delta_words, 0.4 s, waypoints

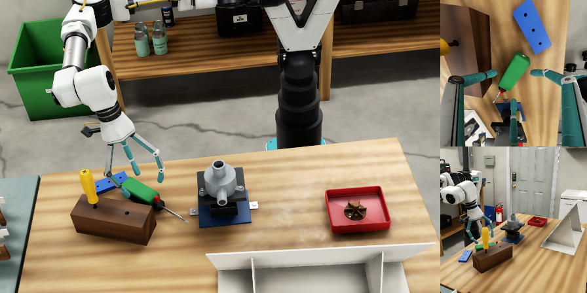R -296 1135 1094, 21 96 -17, 63 0 78, 88, tips 0 -50 200, 44 25 199, -43 25 199. Camera 1198, -6 68 73, 100 8 0

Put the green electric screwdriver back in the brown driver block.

R right 1 down 38 ccw 1 open 1t500500500i499499500m500500500
